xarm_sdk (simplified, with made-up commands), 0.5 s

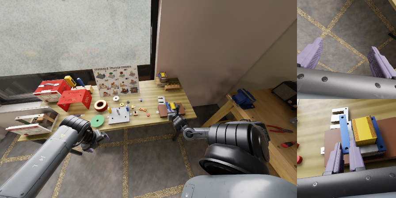R 278 -532 948, 53 -63 -57, -77 -64 -1, 16. L 533 -39 1030, 1 -1 -100, -33 -94 1, 94. Base. Head -58 52. Camera 200 -64 1671, 33 -52 -79, -85 -53 0
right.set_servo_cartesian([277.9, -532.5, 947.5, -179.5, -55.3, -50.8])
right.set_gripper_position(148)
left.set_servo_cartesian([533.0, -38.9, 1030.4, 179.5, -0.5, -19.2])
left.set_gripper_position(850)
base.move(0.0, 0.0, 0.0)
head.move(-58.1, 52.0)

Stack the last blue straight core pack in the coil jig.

right.set_servo_cartesian([273.5, -539.4, 928.2, -179.6, -55.2, -51.3])
right.set_gripper_position(284)
left.set_servo_cartesian([533.0, -39.1, 1030.5, 179.5, -0.5, -19.2])
base.move(-0.1, -0.1, 0.0)
